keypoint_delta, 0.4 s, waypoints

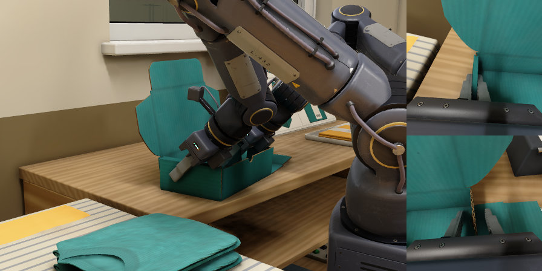R 62 303 1208, -57 74 36, 53 0 85, 42. L -46 286 1014, -61 70 38, 53 1 85, 8. Base. Camera 326, 0 20 98, 100 -1 0

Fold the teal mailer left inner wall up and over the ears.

R524484479496497500496498500 L498510500498502492507502506 B500500500
